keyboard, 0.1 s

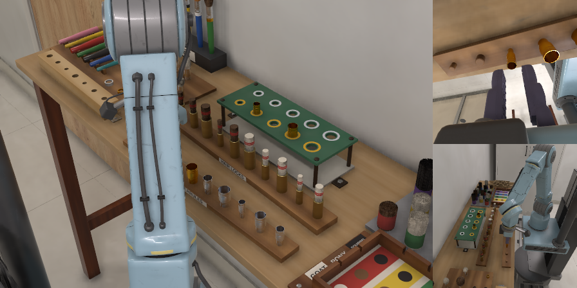R -147 692 967, 0 100 0, 62 -1 -78, 19. Base. Camera 765, -3 60 80, 100 5 0

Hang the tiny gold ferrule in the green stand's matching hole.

> f4
